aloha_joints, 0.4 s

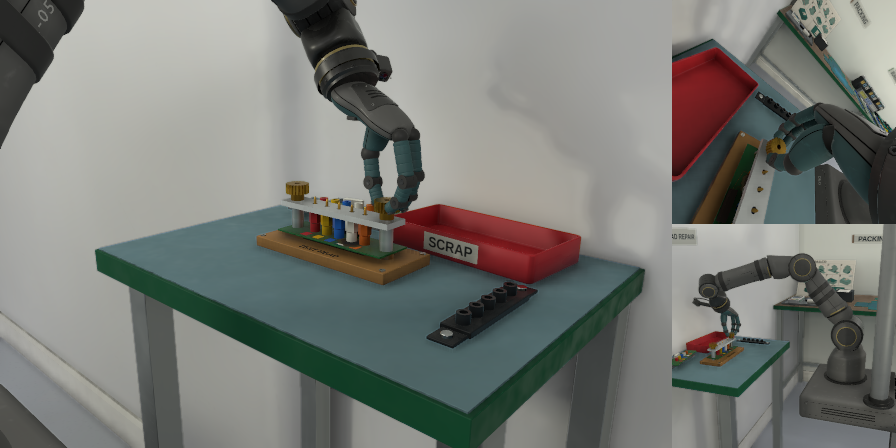R joints -3 30 17 78 -38 96 128, 492 19 73, 0 0 -100, -25 -97 0, 19, tips 13 23 104, 20 55 105, 5 55 105. Torso joints 386. Base. Camera 39 -319 206, 72 64 -27, 67 -74 0
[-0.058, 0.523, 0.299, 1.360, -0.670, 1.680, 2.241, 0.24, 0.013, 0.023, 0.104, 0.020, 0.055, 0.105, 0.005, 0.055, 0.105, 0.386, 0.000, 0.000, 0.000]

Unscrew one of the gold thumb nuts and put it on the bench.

[0.040, 0.243, 0.362, 1.753, -0.794, 1.196, 1.758, 0.05, 0.014, 0.035, 0.101, 0.019, 0.048, 0.103, 0.005, 0.049, 0.103, 0.386, 0.000, 0.000, 0.000]
